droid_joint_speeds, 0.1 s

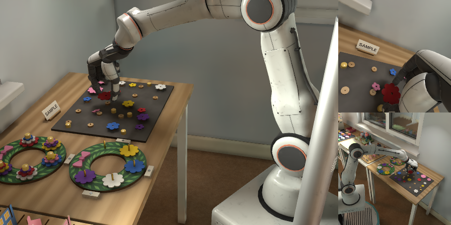R joints -12 14 98 -14 36 -1, 699 152 76, 1 1 -100, 99 14 1, 32, tips 21 29 177, 21 102 178, 9 62 99, -14 58 88, -31 57 80. Torso joints 271. Base. Camera -297 754 683, 64 -57 -52, -67 -74 -2

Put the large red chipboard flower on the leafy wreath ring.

[-0.52, -0.30, 0.30, -1.37, 0.40, 1.85, 0.88, 0.000, 0.000, 0.000, 0.000, 0.000, 0.000, 0.000, 0.000, 0.000, 0.000, 0.000, 0.000, 0.000, 0.000, 0.000, 0.000, 0.000, 0.000, 0.00]
